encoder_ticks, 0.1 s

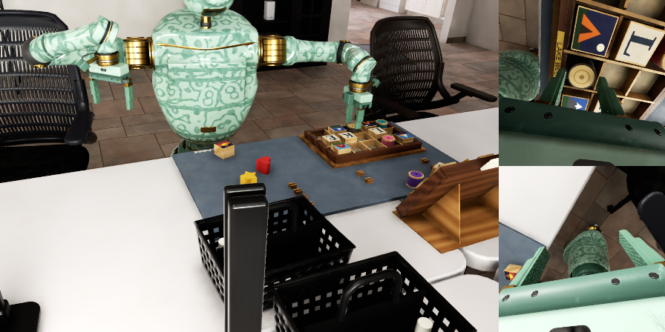R joints 124 74 -77 133 -119 135 -137, 397 -303 195, 1 -1 -100, -51 -86 0, 110. L joints 126 110 -102 124 128 -119 -23, 348 504 72, 0 0 -100, 98 21 1, 49. Torso joints 141. Base. Camera 1687 -102 681, -86 15 -49, 16 99 3
3456,2888,1172,3563,692,3589,490,110,3486,3301,891,3456,3502,690,1784,49,141,0,0,2048

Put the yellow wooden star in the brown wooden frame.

3456,2888,1172,3563,692,3588,490,110,3471,3273,915,3465,3523,685,1830,68,141,0,0,2048
